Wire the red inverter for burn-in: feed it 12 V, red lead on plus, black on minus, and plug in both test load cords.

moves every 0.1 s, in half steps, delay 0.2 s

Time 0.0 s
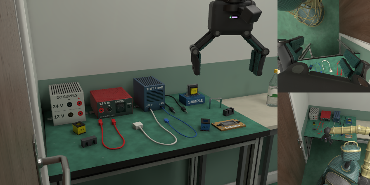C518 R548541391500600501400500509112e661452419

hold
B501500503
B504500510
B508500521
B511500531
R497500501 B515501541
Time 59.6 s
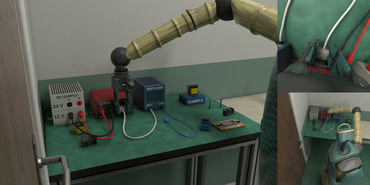C518 R480615532499600502406499466034e591509532

hold
hold
R501498496501500498514
hold
hold
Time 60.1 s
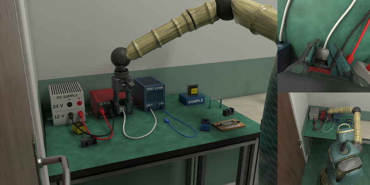C518 R480615532499600502406500466041e591509532

hold
R500490497
R503472493
R515454484500502500500
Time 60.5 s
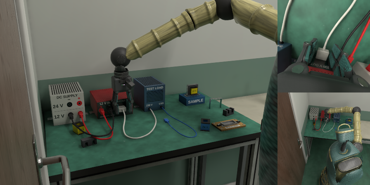C518 R480615532499600503406500466049e591509532

R536444478
R564454474500502500500
R590476475500502500500
R605494474498504499500
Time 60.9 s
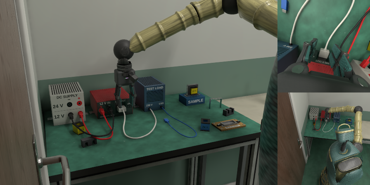C518 R488605527499600503406500467049e600501533

R611500474498504499500
R612500472498504499500
R611498474498504499500
R604504476
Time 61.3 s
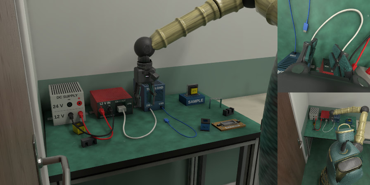C518 R511604523498600503405499470049e620497536

R589518479498502499500
R565528483
R542530490
R519522495
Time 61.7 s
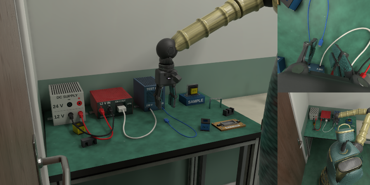C518 R530607519498600503404499471049e637498538

R508510496
R501502498
hold
hold
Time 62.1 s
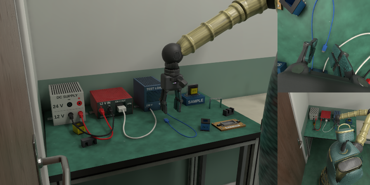C518 R533610518499600503404499471049e639499538

R494516501500502500484
R490536502500504500500
R488552503501506498500
R489556501
R493548499500502500500
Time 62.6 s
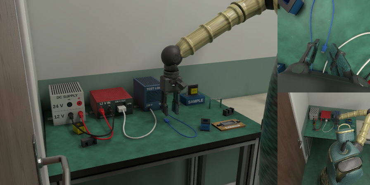C518 R532615519499600503404500473033e634501539

R497534500
R500518500
hold
hold
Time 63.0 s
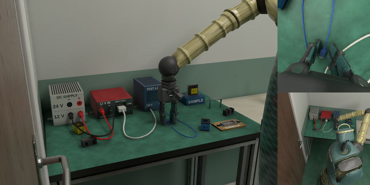C518 R530624519499600503403500475032e630504540

R501504498500500500468
hold
hold
hold
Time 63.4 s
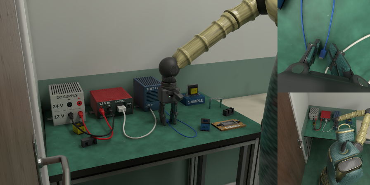C518 R530624519499600502403499475028e631505540

hold
hold
R497494500
R493476499
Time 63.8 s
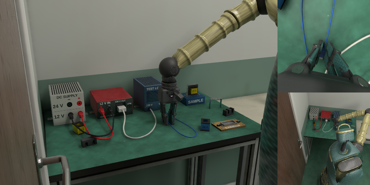C518 R530624519499600502403500475016e631505540

R476458501
R450450501502496501500
R425454504500494500500
R406464512501492498500
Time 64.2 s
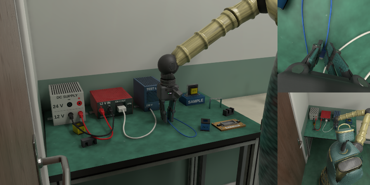C518 R527619519499600502403499474016e628501539

R397472517500492500500
R394480520502494501500
R408492529502494501500
R429510540
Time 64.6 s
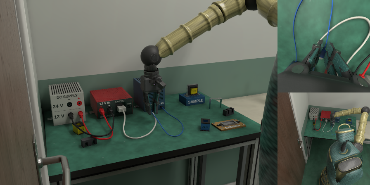C518 R507611521500600502405500469016e611501536

R455520546500498503500
R477522541
R492514527
hold
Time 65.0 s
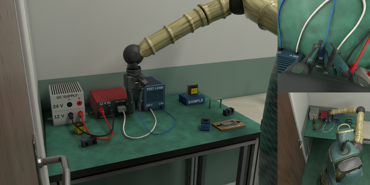C518 R493613529499600502406500467016e602506535

hold
hold
R500500500
R499502504
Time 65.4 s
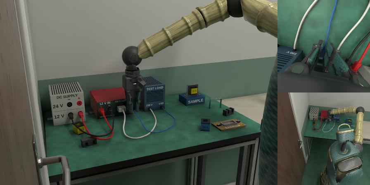C518 R492614531498600502406499467016e602507535

R495502509
R493500515498498499500
R492500519
R495500516500500500500
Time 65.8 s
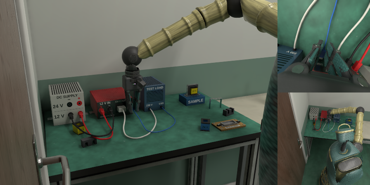C518 R492615533499600502406499466016e601508536

hold
hold
hold
R497500510
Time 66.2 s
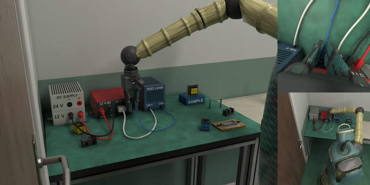C518 R491615535499600501406500466016e601508536

R493500518
R492500522
R492500522
R494500521
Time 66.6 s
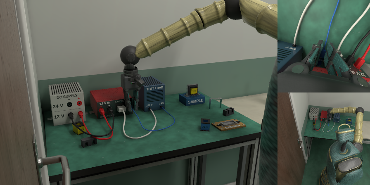C518 R490615536500600501406500466016e600509536

R495500519
R497500510
R500500503
R501500498
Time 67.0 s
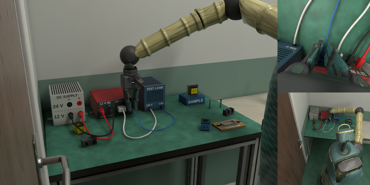C518 R490615536500600500406500466016e600509536

R504498495
hold
hold
R502498494501502498510
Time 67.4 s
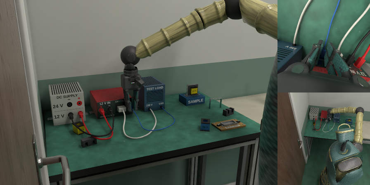C518 R490615536499600502406499466016e601509536

R502498494501502498507
R503498497
hold
R500498500
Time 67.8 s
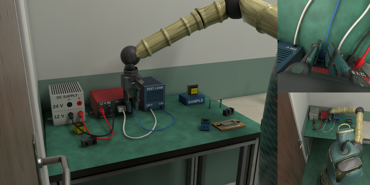C518 R491614536499600502406500466023e601508536

R501486496
R502472491
R503458487
R504452485
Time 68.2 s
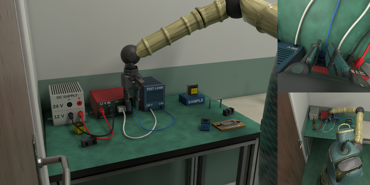C518 R491612535499600502406500466023e602507535

R503458487
R502470491
R500484497
R498494499
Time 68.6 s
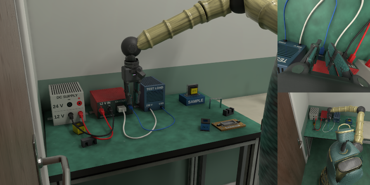C518 R492603533499600503406500466023e604502535

hold
hold
R510488490500500500540
R519474482500500500540
R530460473500500500540
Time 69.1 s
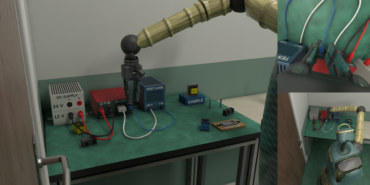C518 R492602532499600502406500466023e605501534

R536450465500500500540
R542438457500500500540
R545432454500500500537
R542438457
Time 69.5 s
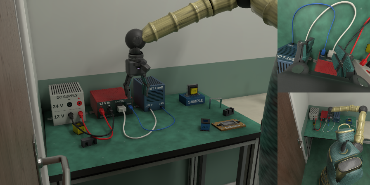C518 R499593526499600503406500466086e614494534

R537450463e539466490
R527464473
R518474481
R510486490
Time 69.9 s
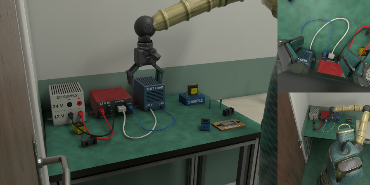C518 R508581518498600503406499466112e622487532

hold
hold
hold
hold
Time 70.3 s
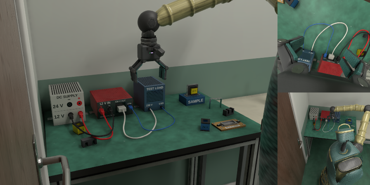C518 R510579516499600503406500466112e624487532

hold
hold
hold
hold
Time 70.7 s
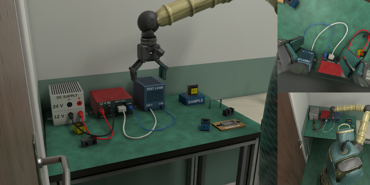C518 R510579516499600503406500466112e624487532

hold
hold
hold
hold
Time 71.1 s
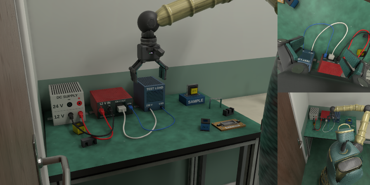C518 R510579516499600503406500466112e624487532

done
